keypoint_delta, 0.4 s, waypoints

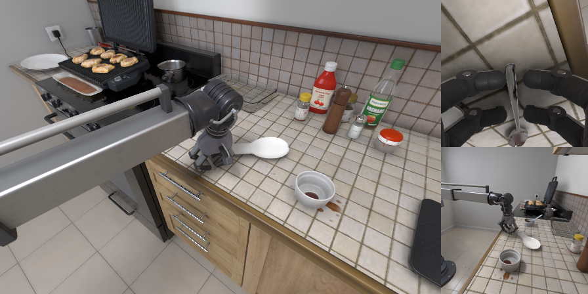R -39 471 463, -16 97 19, -89 -6 -45, 14, tips 19 -14 130, 18 15 131, -18 16 131, -18 -15 130. Camera 476, -1 66 75, 100 2 0

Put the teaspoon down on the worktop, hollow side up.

R509498505474501485483496488t500500500i500500500m500501501r500500500
